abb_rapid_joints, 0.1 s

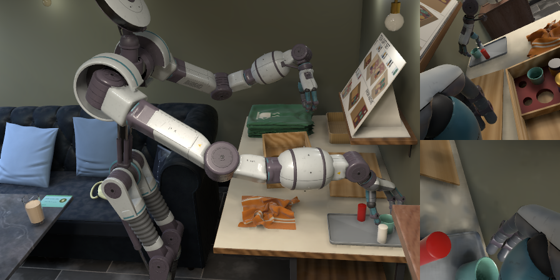R joints 68 16 -46 40 47 -45 -34, 981 -210 69, 22 -26 -94, 77 64 -1, 68, tips 21 14 153, 30 102 155, 6 102 155. L joints 51 41 -16 82 78 -94 -53, 717 378 253, 0 0 -100, -37 93 0, 30, tips 21 -33 153, 30 -83 155, 6 -83 155. Torso joints 556. Base. Camera 677 -1515 1025, -21 87 -44, 98 18 -9
T_ROB_R: MoveAbsJ [68.1,16.0,-45.8,40.0,47.3,-44.7,-34.2], vmax, fine, tool0;
T_ROB_R: g_MoveTo 67.6;
T_ROB_R: Set_thumb [21.3,13.9,152.8];
T_ROB_R: Set_index [30.3,101.8,154.7];
T_ROB_R: Set_middle [5.6,101.9,154.5];
T_ROB_L: MoveAbsJ [50.9,41.2,-15.7,82.4,78.0,-93.9,-52.6], vmax, fine, tool0;
T_ROB_L: g_MoveTo 29.8;
T_ROB_L: Set_thumb [21.4,-33.2,153.1];
T_ROB_L: Set_index [29.8,-83.4,154.8];
T_ROB_L: Set_middle [5.9,-83.3,154.5];
Set_torso [555.6];
Set_base [0.0,0.0,0.0];

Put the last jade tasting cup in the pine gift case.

T_ROB_R: MoveAbsJ [67.8,15.2,-45.6,38.1,47.6,-43.2,-35.4], vmax, fine, tool0;
T_ROB_R: g_MoveTo 67.8;
T_ROB_R: Set_thumb [21.4,13.6,152.8];
T_ROB_R: Set_index [30.2,102.0,154.7];
T_ROB_R: Set_middle [5.6,102.4,154.5];
T_ROB_L: g_MoveTo 30.0;
T_ROB_L: Set_thumb [21.5,-33.0,153.1];
T_ROB_L: Set_index [29.8,-83.6,154.8];
T_ROB_L: Set_middle [5.9,-82.6,154.5];
